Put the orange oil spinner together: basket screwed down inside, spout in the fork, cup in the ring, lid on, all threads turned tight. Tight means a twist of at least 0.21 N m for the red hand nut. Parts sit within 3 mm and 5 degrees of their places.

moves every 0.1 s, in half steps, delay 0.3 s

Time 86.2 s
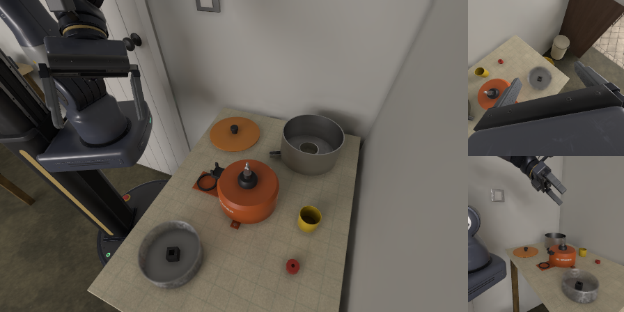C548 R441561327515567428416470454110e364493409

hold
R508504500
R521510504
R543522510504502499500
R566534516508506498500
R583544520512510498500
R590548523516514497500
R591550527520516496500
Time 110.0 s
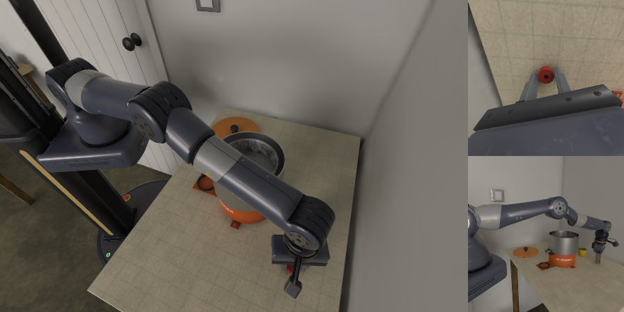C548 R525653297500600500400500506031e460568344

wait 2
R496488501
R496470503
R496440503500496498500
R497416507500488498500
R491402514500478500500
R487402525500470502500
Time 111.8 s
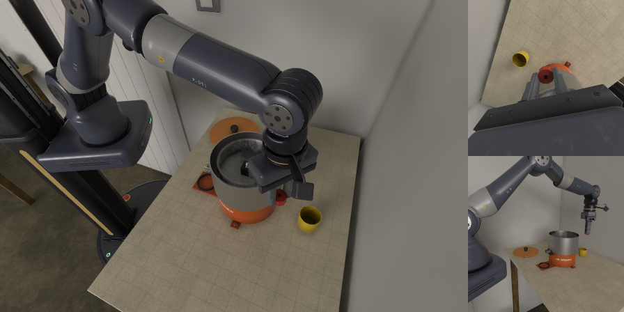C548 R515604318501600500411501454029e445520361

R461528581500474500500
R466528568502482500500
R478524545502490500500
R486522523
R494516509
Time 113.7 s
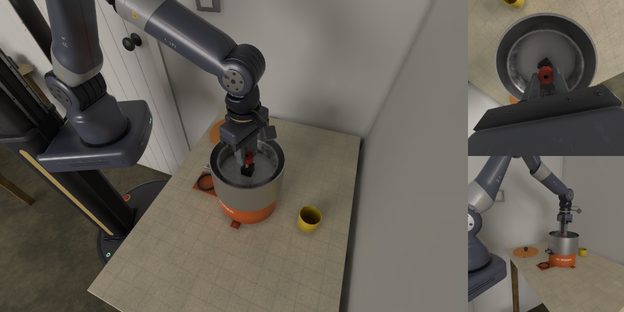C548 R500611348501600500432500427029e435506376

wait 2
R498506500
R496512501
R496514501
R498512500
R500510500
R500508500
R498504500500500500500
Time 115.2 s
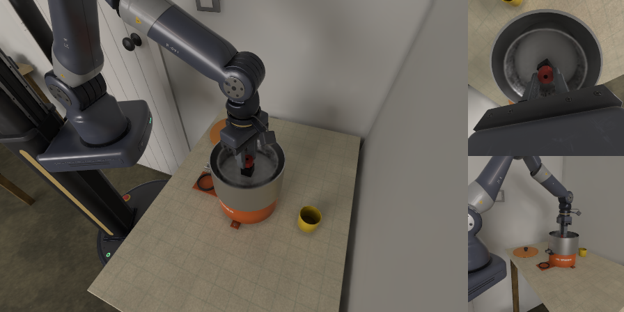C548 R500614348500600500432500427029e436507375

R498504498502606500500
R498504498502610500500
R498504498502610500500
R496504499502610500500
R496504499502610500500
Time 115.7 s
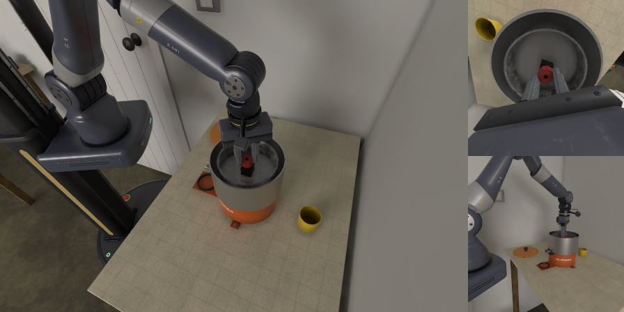C548 R500614348500600499400500491029e436507375

R496504499502610498500
R496504499502610498500
R494504499502608500500
R494504499502608500500
R494504501504610499500
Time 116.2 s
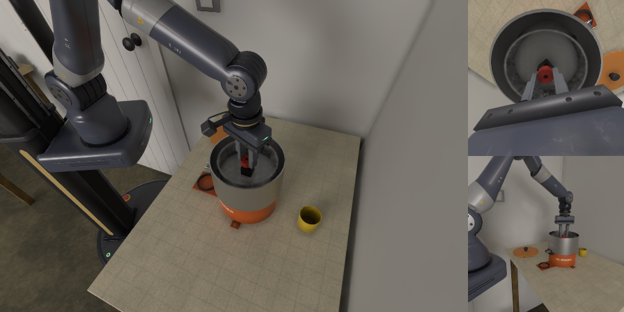C548 R501614348500600499441501580029e437507375

R494504501504610499500
R494504501502610500500
R494504501502610500500
R494504503504608499500
R494504503504610497500
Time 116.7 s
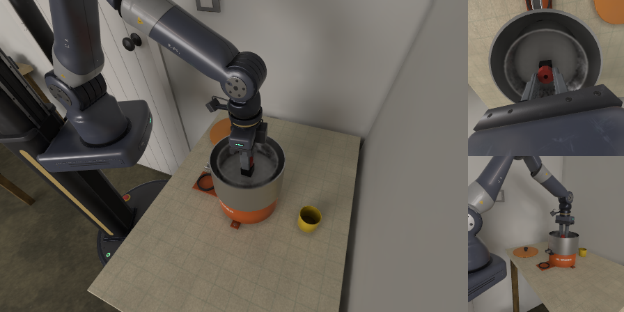C548 R501614348500600499536501593029e437507375

R494504503504610497500
R494504503504608499500
R496504503504610499500
R496504503502608500500
R496504503502608498500
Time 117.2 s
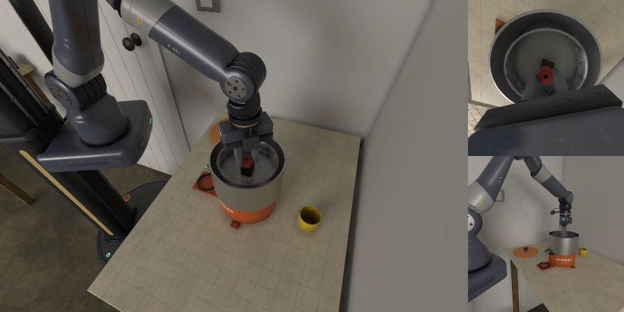C548 R500614348500600499598500518029e436507375

R497504505502608498500
R498504502502610498500
R498504502504608497500
R498504502504604497500
R498504502502582498500
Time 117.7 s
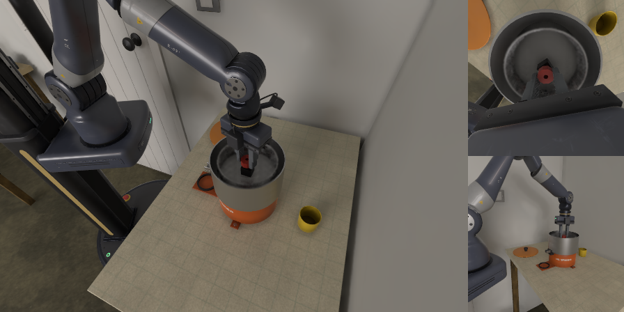C548 R500614348500600499567500426029e436507375

R498504502502556500511
R498504502502532500500
R500502500500514498500
hold
R498498500
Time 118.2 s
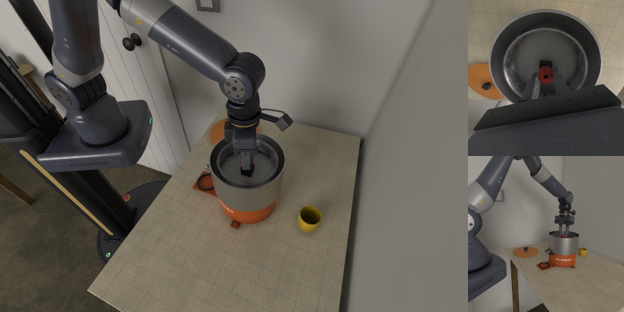C548 R500615348500600500493500400031e436507375

hold
hold
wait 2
R498498500500454500500
R498498500500408502500
R500500500500392500500
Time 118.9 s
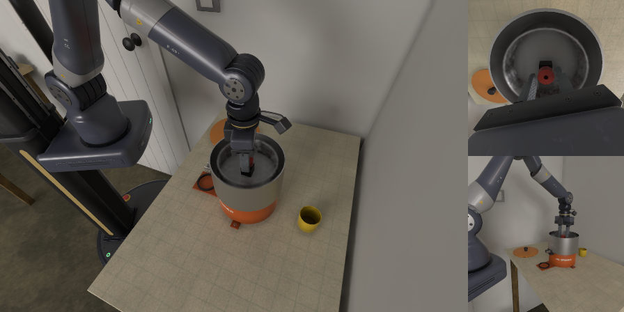C548 R500615348500600499486500401040e436507375

R500500500498390500500
R498500500498390500500
R498498500500388500500
R498500498500388500500
R498500500498390500500
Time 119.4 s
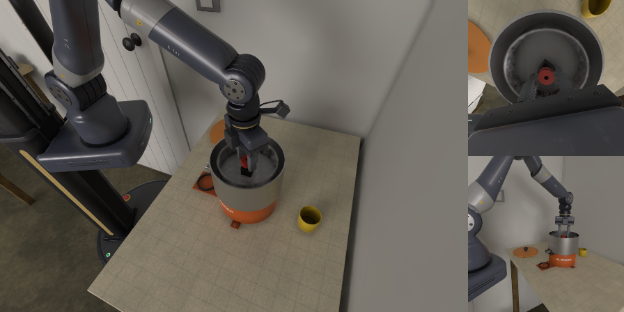C548 R500615348500600500558500418040e437507375

R498500500498390500500
R500498500498390500500
R500498500500390500500
R498498500500390500500
R498500498498390500500
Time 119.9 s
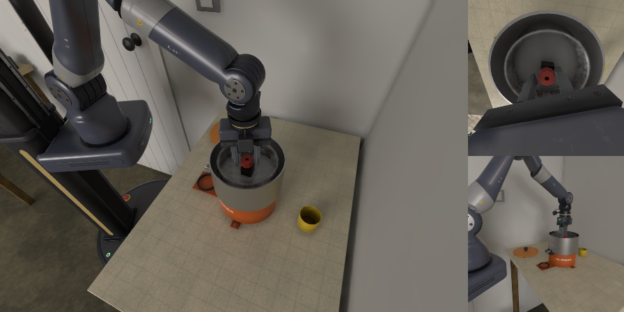C548 R500615348500600500600500510040e437507375

R498500500498390500500
R498500502498390500500
R498498500500390500500
R498498500500388500500
R498500498498390500500
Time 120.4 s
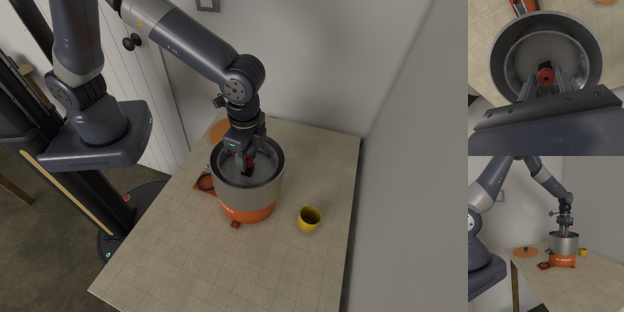C548 R500615348500600500542500591040e437507375

R500500500498388500500
R500498500498390500500
R498498500498390500500
R498500500498388500500
R498500500500390500500
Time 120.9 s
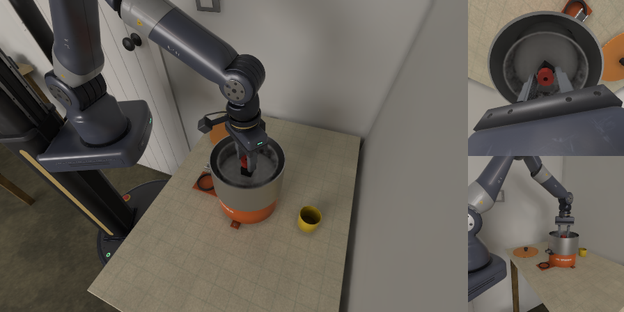C548 R500615348500600500443500582040e437507375

R498500500500388500500
R498498500498390500500
R498498500498390500460
R500498500500398500500
R500500498500414500500
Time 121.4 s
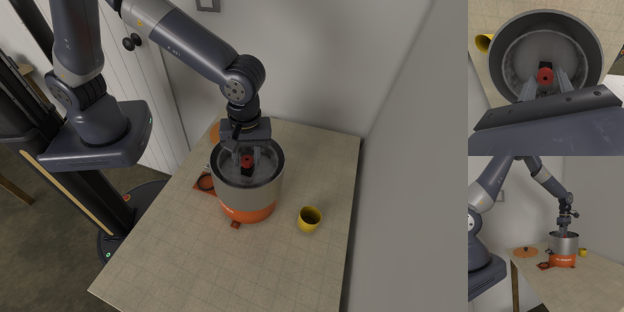C548 R500615348500600500400500492040e437507375

R498500498500452498500
R498500500500498498500
R498500500500552500500
R498500500502592500500
R498500500502608500500
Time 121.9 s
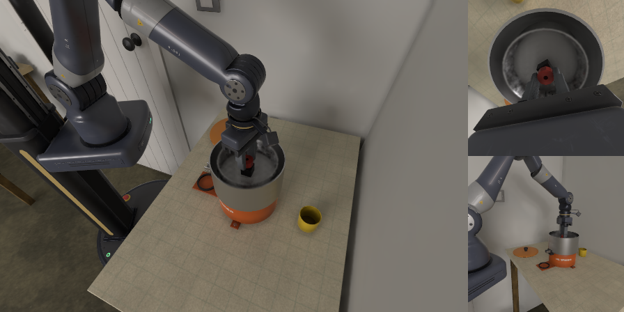C548 R500615348500600500437500422030e437507375

R498500498502608500500
R498500498502610500500
R498500498502610500500
R496500499502610500500
R496500499500610500500
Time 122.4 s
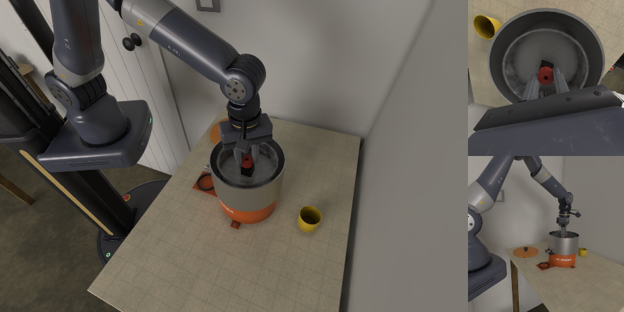C548 R500615348500600500401500489030e437507375

R496500499500612500500
R496500499502612500500
R494500499502612500500
R494500501502610500500
R494500501502610502500
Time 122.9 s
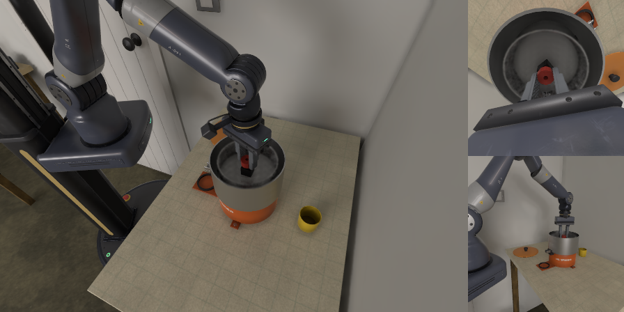C548 R500615348500600500440500580030e437507375

R494500501502612502500
R494500501502610500500
R494500501504610499500
R494500503504610499500
R494500503502612500500
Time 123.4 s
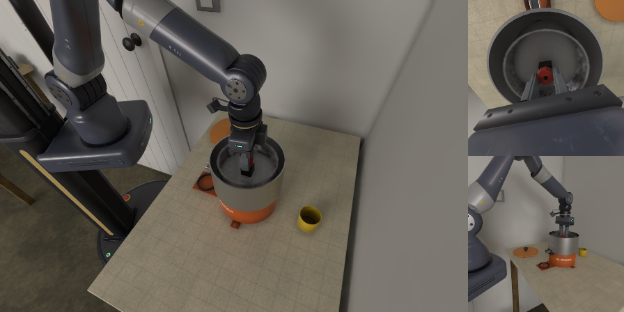C548 R501615348500600499539501592029e437507375

R494500503502612500500
R496500503502612498500
R496500503502610498500
R496500503502610498500
R496500503502612498500
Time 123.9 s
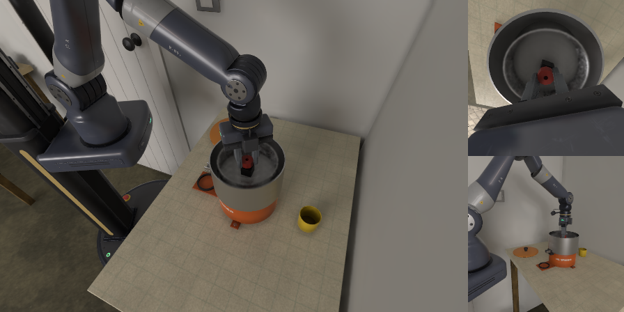C548 R500615348500600499599501512029e437507375

R496500503502612498500
R498500502502610500500
R498500502502606500500
R498500502502584500500
R498500502502558500511
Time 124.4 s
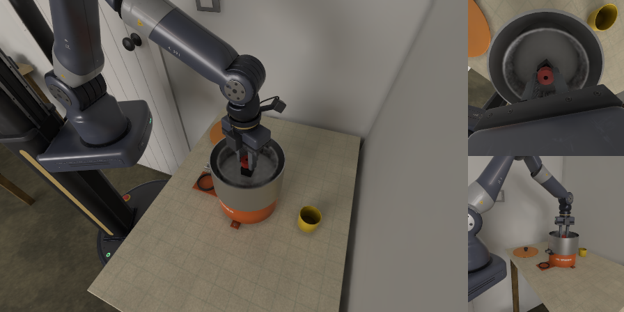C548 R500615348500600500560500420029e437507375

R498500502502532500500
R498500500502514500500
hold
hold
hold
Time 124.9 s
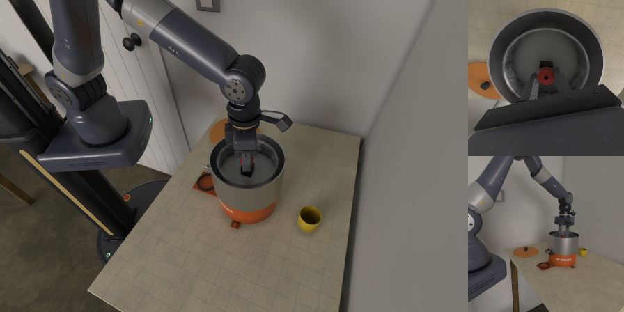C548 R500616348500600500497500400039e437507375

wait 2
R498500500498454500500
R498500500498408500500
R498498502500390500500
R500498500500388500500
R500498500500390498500
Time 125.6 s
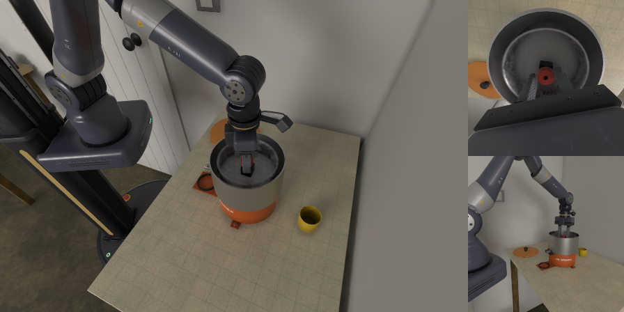C548 R500616348500600500509500400040e437507375

R498500500498390500500
R498498500498388500500
R498498500500390500500
R498498498500390500500
R498500500498390500500
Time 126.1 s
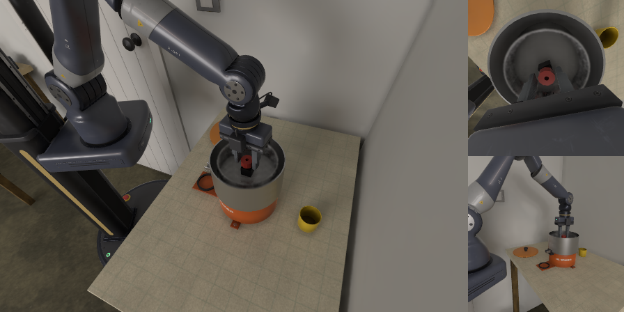C548 R500616348500600500590500457040e437507375

R500500500498388500500
R498498500500390500500
R498498500500390500500
R498500500498388500500
R500500500498388500500
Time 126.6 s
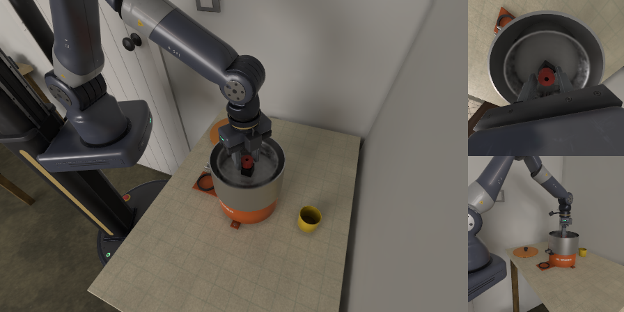C548 R500616348500600500583500556040e437507375

R498498500498390500500
R498498500498390500500
R498498500500388500500
R500500500500390500500
R498500498498390500500
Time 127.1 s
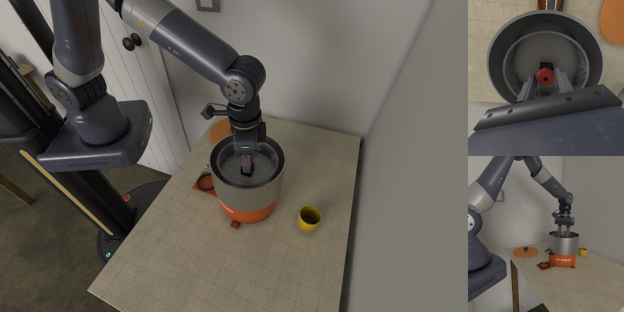C548 R500616348500600500493500600040e437507375

R498498500498388500500
R498498500498388500500
R500498500500390500500
R498500500500392500500
R498500500498388500500
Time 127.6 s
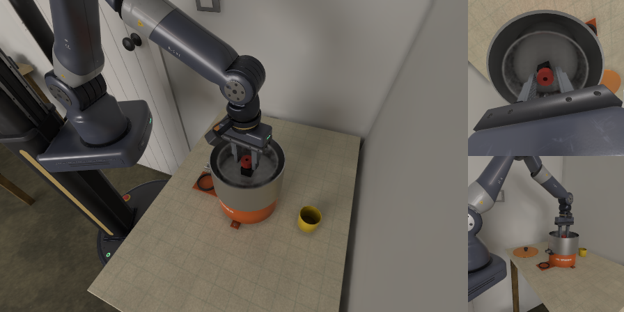C548 R500616348500600500410500544040e437507375

R498498500498392498460
R500498500500408500500
R498498498500430500500
hold
R498500500500506500500
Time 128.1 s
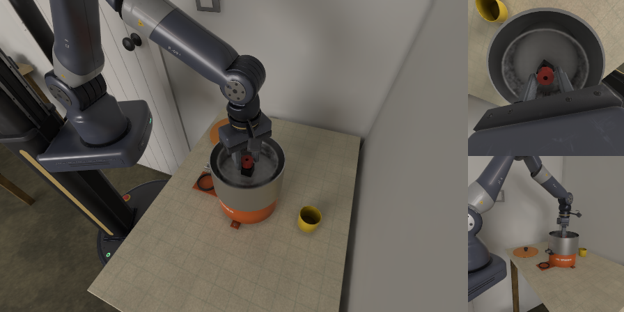C548 R500616348500600500417500445035e437507375

R498500500500552500500
R498500500500590500500
R498500498502608500500
R498500498502610500500
R498500498502610500500
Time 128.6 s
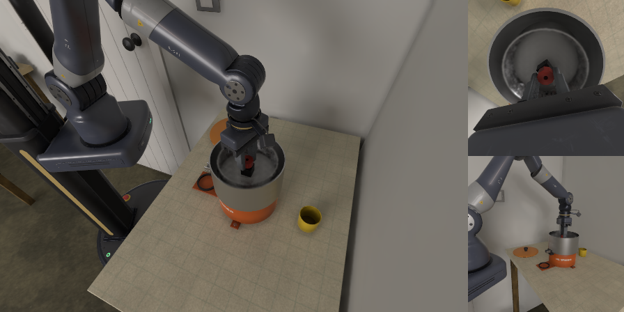C548 R500616348500600500425500434030e437507375

R498500498502612500500
R496500499502612500500
R496500499500612500500
R496500499500610500500
R496500499502610500500
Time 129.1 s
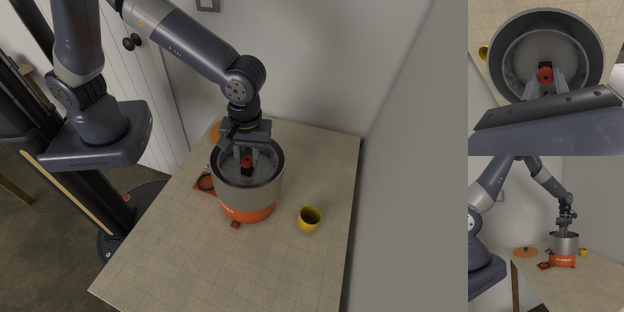C548 R500616348500600500405500530030e437507375

R494500499502610500500
R494500499502612500500
R494500501502612500500
R494500501502610500500
R494500501504610499500
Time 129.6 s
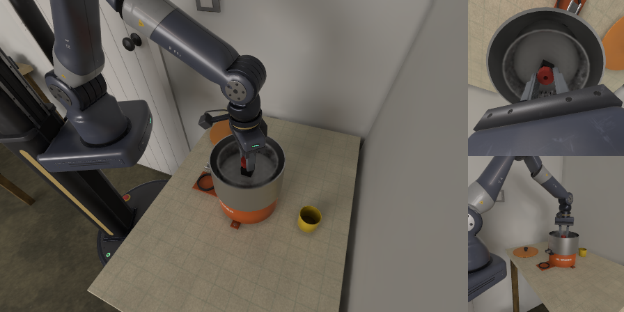C548 R501616348500600500478501598030e437507375

R494500501504610499500
R494500503504610499500
R494500503504612499500
R494500503504612499500
R496500503502612500500
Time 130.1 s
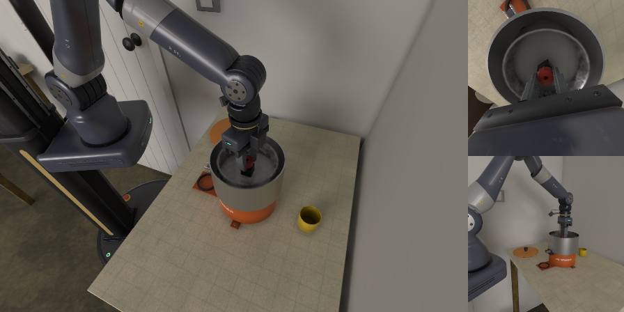C548 R500616348500600499573501568030e437507375

R496500503502612498500
R496500503502610498500
R496500503502610498500
R496500503502610498500
R498500502502610500500
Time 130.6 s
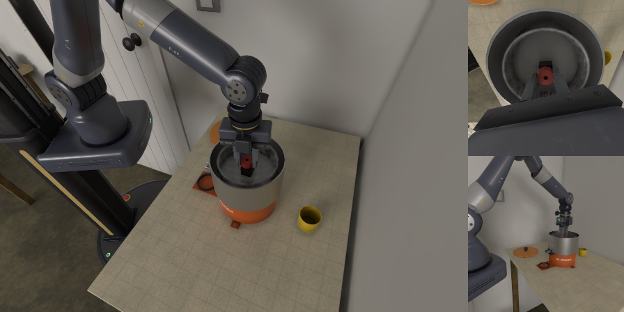C548 R500616348500600500595500470030e437507375

R498500502502608500500
R498500502502586500500
R498500502502560500510
R498500502502532500500
R498500502502514500500
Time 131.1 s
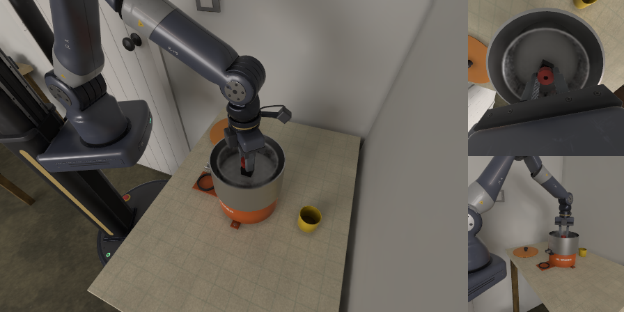C548 R500616348500600499524500403030e437507375

hold
hold
hold
hold
R500498498500454498500
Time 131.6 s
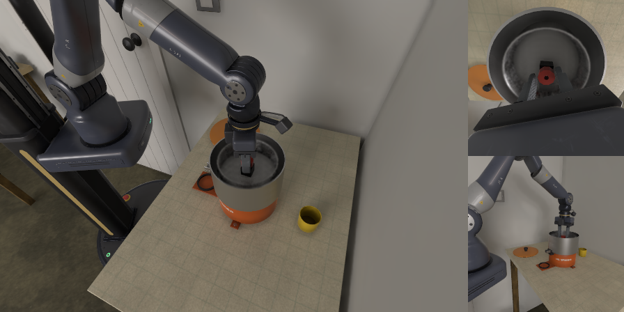C548 R500616348500600500494500400040e437507375

R500498498498408498500
R498498500498390500500
R498500502498390500500
R498500500500390500500
R498498500500390500500
R500498500498388500500
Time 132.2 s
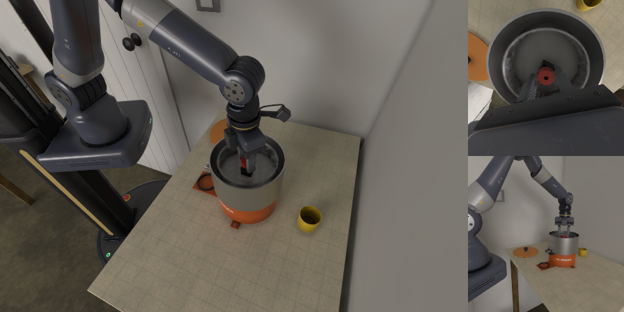C548 R500616348500600500547500412040e437507375

R498498500498388500500
R498500500498390500500
R498500498500388500500
R498498500500390500500
R498498500498390500500
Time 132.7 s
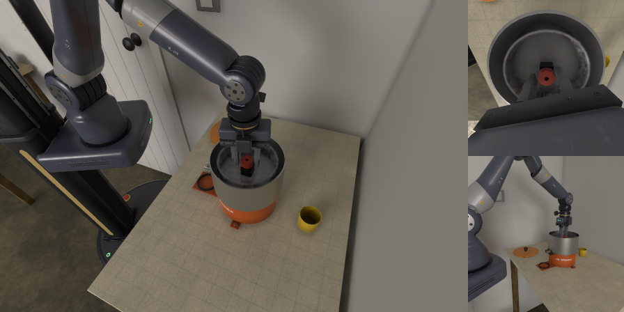C548 R500616348500600500600500496040e437507375

R500498500498390500500
R500500500498388500500
R498500500498388500500
R498498500498390500500
R498498500500388500500
